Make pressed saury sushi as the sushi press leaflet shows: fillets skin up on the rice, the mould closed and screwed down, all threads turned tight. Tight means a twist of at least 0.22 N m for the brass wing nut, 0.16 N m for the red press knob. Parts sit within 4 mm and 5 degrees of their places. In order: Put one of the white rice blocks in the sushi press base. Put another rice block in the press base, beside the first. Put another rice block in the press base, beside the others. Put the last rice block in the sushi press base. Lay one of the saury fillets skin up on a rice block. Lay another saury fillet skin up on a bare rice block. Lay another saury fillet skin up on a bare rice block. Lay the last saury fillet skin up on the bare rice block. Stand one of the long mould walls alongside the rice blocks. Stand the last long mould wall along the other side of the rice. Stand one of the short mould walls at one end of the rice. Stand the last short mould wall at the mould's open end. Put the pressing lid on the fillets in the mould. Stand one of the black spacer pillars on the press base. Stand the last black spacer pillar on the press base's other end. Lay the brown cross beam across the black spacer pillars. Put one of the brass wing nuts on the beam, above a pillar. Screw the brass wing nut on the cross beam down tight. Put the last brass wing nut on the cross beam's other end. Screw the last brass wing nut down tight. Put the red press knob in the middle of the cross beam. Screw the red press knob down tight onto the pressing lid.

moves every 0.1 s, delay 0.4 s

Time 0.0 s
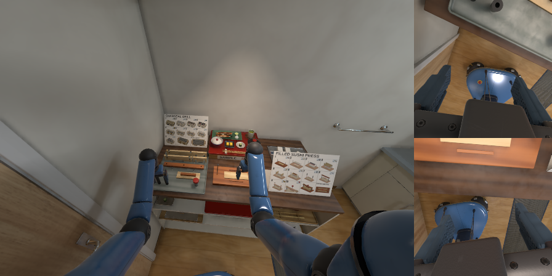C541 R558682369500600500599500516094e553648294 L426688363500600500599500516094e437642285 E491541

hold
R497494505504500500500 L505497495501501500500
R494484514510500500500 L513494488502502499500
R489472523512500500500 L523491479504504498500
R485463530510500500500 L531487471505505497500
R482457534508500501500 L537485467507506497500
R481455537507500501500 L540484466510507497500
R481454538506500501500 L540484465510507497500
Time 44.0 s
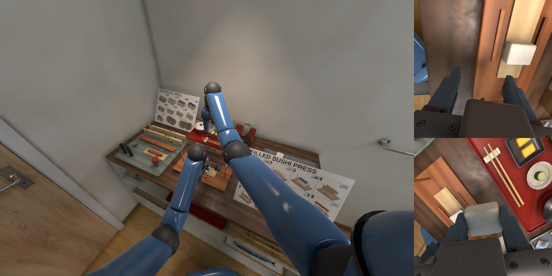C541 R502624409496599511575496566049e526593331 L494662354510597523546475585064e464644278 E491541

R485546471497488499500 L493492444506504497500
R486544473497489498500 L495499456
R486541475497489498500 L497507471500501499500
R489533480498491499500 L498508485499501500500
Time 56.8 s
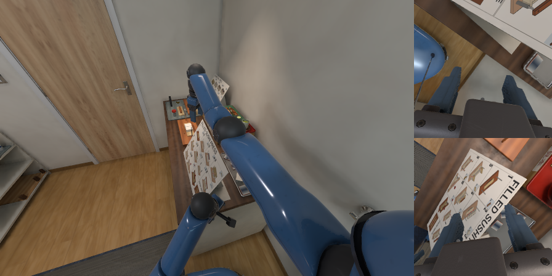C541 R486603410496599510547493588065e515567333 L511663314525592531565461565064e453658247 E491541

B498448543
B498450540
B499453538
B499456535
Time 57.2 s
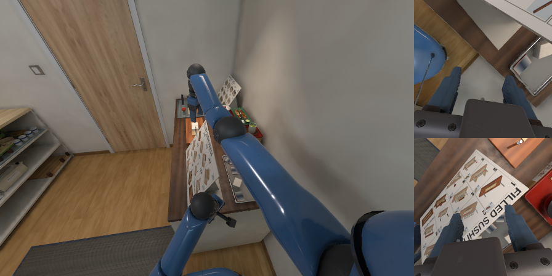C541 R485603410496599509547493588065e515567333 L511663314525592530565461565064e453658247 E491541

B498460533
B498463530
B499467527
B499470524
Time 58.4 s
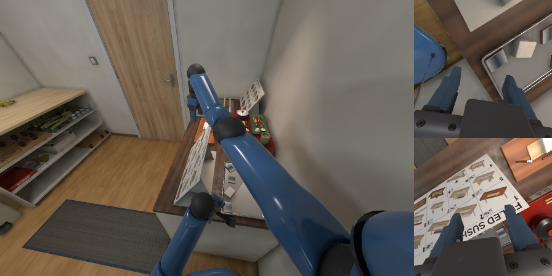C541 R485603410496599509547493588065e516567333 L510663314525592530565461565064e455658247 E491541

hold
hold
hold
hold
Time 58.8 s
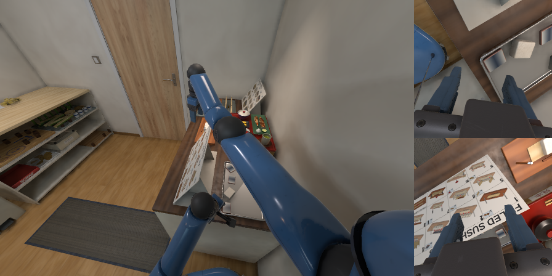C541 R485603410496599509547493588065e516567333 L511663314525592530565461565064e456658246 E491541

hold
hold
hold
L508503504498500502505
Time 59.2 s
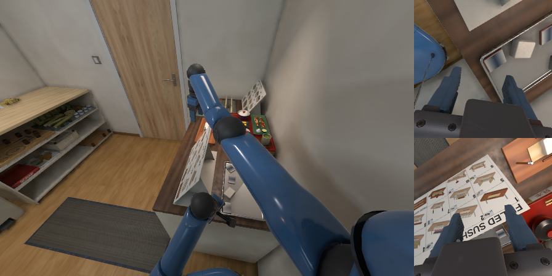C541 R485603410496599509547493588065e517567333 L511663314525592530565461565064e456658246 E491541

L517507510495499504500
L525511518493499505500
L528514525491499507500
L527515532489499509500
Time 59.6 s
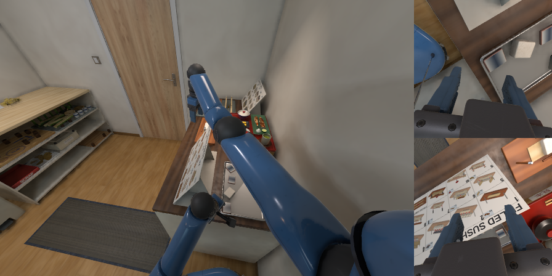C541 R486603410496599509547493588065e517567333 L511664314525592530565461565064e456658247 E491541

L523515537489499509500
L517515539490499508500
L511513537491499507500
L507510530493499505500
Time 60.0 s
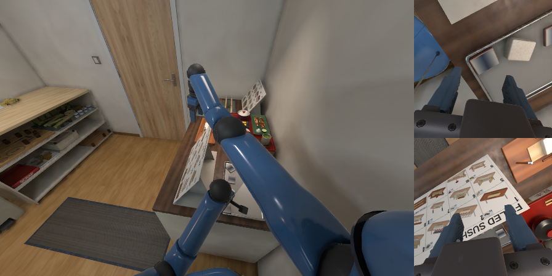C541 R485603410496599509547493588065e516567333 L522669323515597519567476570064e466654258 E491541

L505507522495499504500
L503504511
L501500503
hold
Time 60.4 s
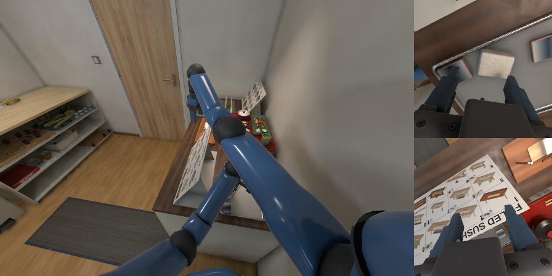C541 R485603410496599509547493588065e516567333 L529676339503600503568496573069e479641275 E491541

hold
hold
hold
L500500501
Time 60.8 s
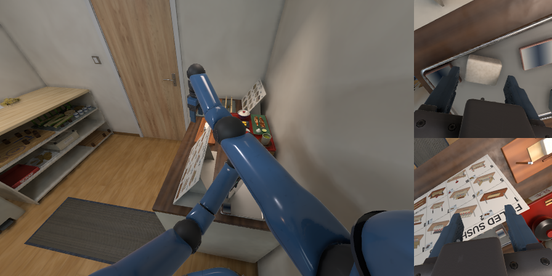C541 R485603410496599509547493588065e516567333 L530677344500600500567500574069e483635282 E491541

L499500501
hold
hold
hold
L500507500
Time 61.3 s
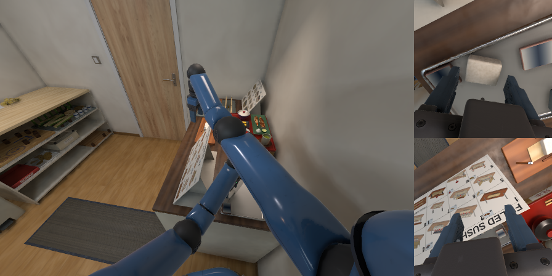C541 R485603410496599509547493588065e516567333 L530677344500600500567500574069e483635282 E491541

L501515499
L501516499
L500513499
L500507500
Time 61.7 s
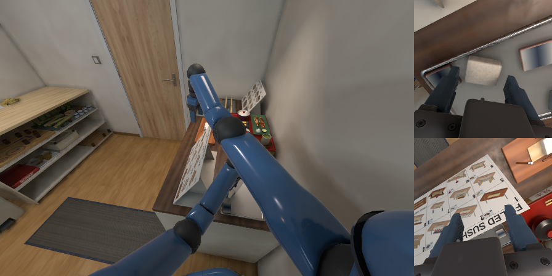C541 R485603410496599509547493588065e517567333 L530677344500600500567500574069e482635282 E491541

L500502500
hold
L500500500500500500479
hold
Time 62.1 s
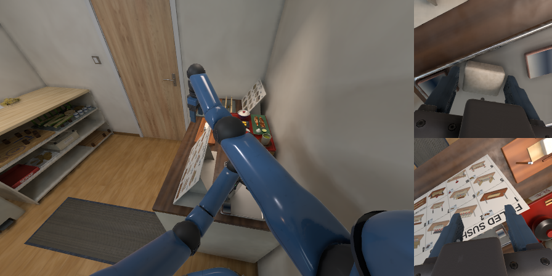C541 R485603410496599509547493588065e516567333 L530684344500600500567500574069e482636281 E491541

hold
hold
hold
hold
hold
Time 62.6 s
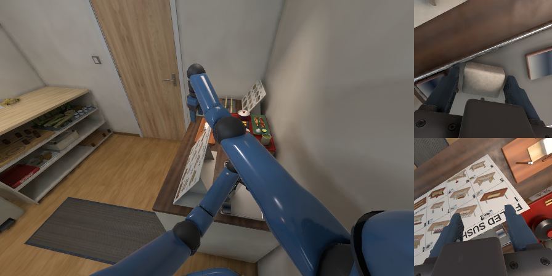C541 R485603410496599509547493588065e516567333 L530684344500600500567500574067e482636281 E491541

hold
L500487500502500499500
L500474499504501497500
L496465491507501494500
L490462480510501492500
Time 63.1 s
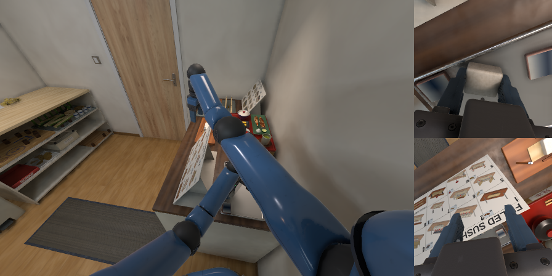C541 R485603410496599509547493588065e516567333 L530684344500600500567500574049e482636281 E491541

L484470469511502491500
L479481461511502490500
L476486456511502491500
L475487454510503492500
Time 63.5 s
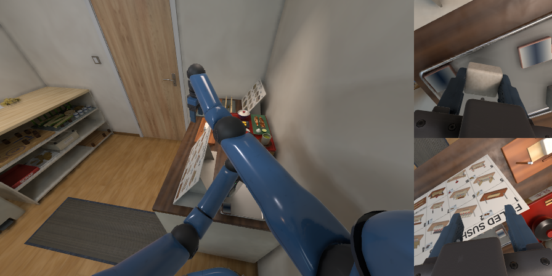C541 R485604410496599509547494588065e516567333 L529674342505600506568492573049e480639278 E491541

L475488452508503493500
L474488451506503494500
L475490453505502495500
L476493456504502496500
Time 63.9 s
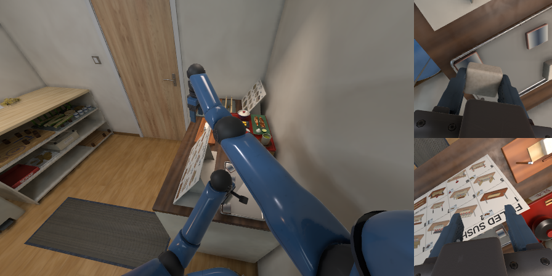C541 R485603410496599509547493588065e517567333 L521664327520595523567469567049e468652261 E491541

L483504469501502500500
L491516484497501503500
L497515494496500503500
L500507498498500502500
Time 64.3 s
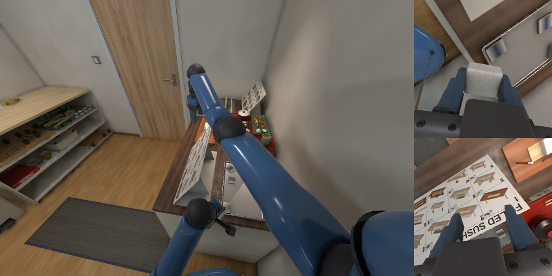C541 R485603410496599509547493588065e517567333 L510659306530590533566456560049e453659242 E491541

L500501500
hold
hold
hold
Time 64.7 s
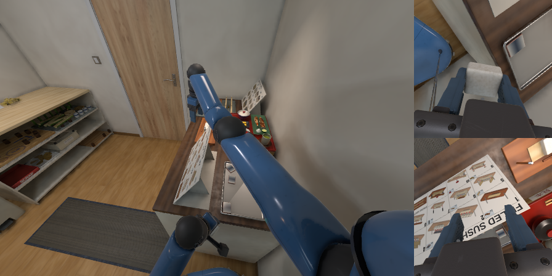C541 R485603410496599509547493588065e517567333 L505662297529590531568457560049e446660233 E491541

B500500498
B500502489
B499504474
B499506459
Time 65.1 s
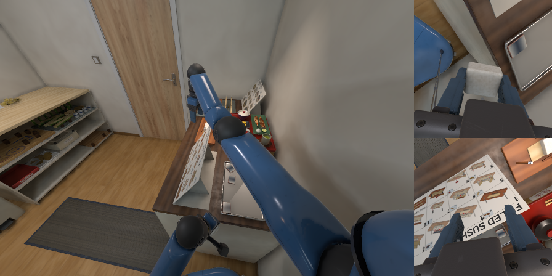C541 R485603410496599509547493588065e517567333 L505663297529591531568458560049e446660233 E491541

B498507447
B498508439
B498509433
B499510430
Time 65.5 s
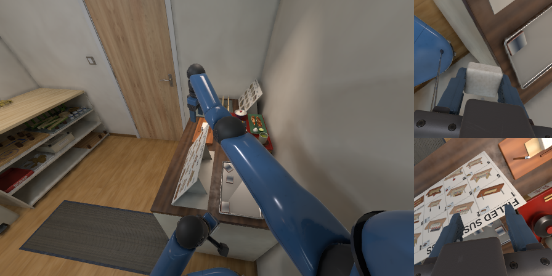C541 R486604410497600509547493588065e517567333 L505663297529591531568458560049e446660233 E491541

B499510431
B498509436
B498508444
B499507454
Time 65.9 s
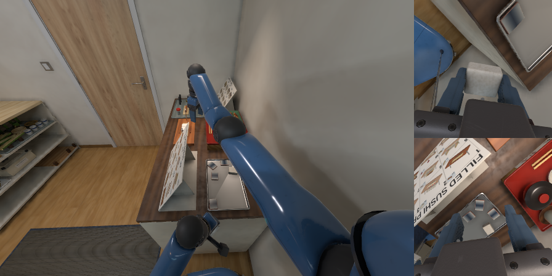C541 R485603410496599509547493588065e516567333 L505663297529591531568458560049e446660233 E491541

B499505467
B499502481
hold
hold
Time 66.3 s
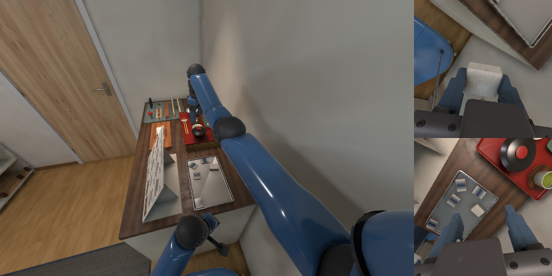C541 R485603410496599509547494588065e517567333 L505663297529591531568458560049e446660233 E491541

hold
hold
R501506498503504501505
R503513496505507503500
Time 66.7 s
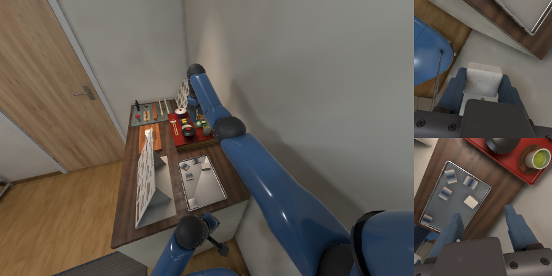C541 R485603410496599509547493588065e517567333 L505663297529591531568458560049e446660233 E491541

R503517495506508504500
R505523493506512504500
R508537487506519506500
R511548482503525507500
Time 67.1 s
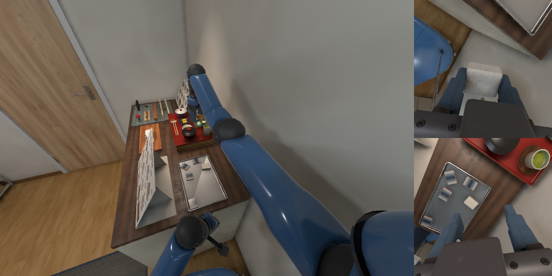C541 R486604410496599511549492587065e517572333 L505663297529591531568458560049e446660233 E491541

R513553479499527506500
R513555478495528505500
R513556477492528504500
R512556478491527503500
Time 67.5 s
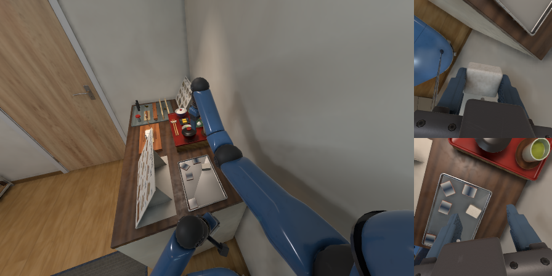C541 R488616406492597522566489574070e519598329 L505663297529591531568458560049e446660233 E491541

R510557481492523502500
R508557485492517500500
R505556490491511498500
R503550494492506498500
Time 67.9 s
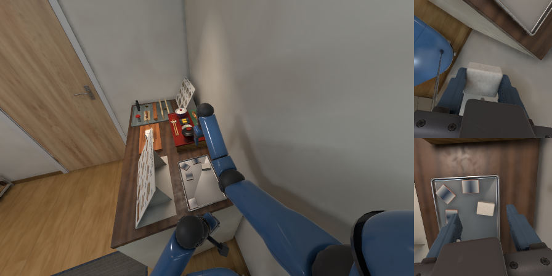C541 R494640396493598519592498540070e523620319 L505663297529591531568458560049e446660233 E491541

R501538496493502498500
R501523498495500498500
R500509499
hold
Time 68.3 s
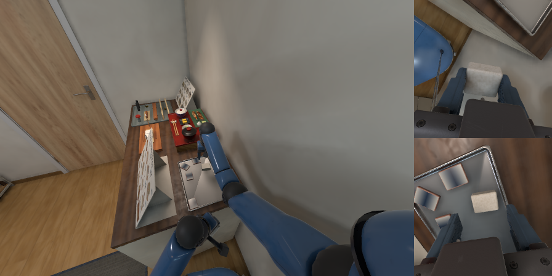C541 R497666390497600508599502513070e526629313 L505663297529591531568458560049e446660234 E491541

hold
hold
hold
hold
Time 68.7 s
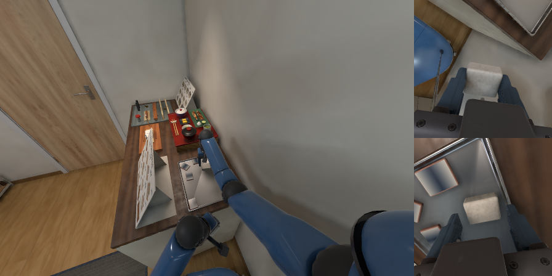C541 R498677388500600500599500511070e526627314 L505663297529591531568458560049e446660233 E491541

R499500502
hold
hold
R500501500
R500507500499499500500
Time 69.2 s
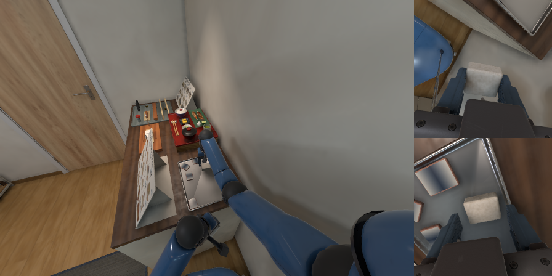C541 R498677388500600500599500511070e526628314 L505663297529591531568458560049e446660233 E491541

R500514500499498500500
R501516499500498500500
R501513499500498500500
R500507500
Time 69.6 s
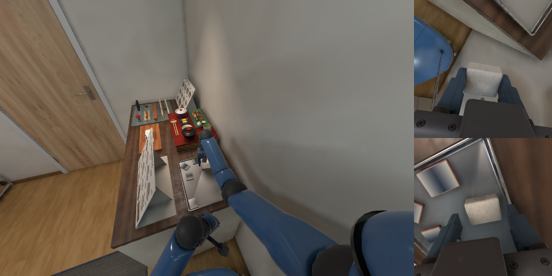C541 R497678389500600500599500511070e526627314 L505663297529591531568458560049e446660233 E491541

R500502500
hold
R500500500500500500479
R500499500
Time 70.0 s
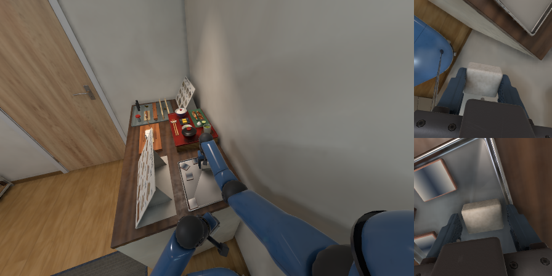C541 R498684389500600499599500514070e526627314 L505663297529591531568458560049e446660233 E491541

hold
hold
hold
hold
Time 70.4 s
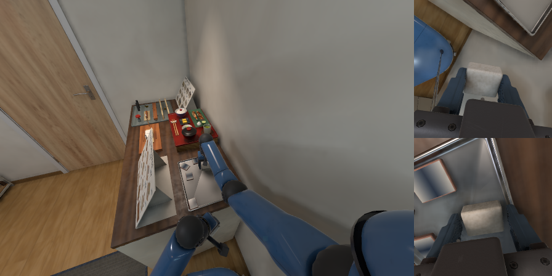C541 R498685389500600499599500515070e526627315 L505663297529591531568458560049e446660233 E491541

hold
hold
hold
hold
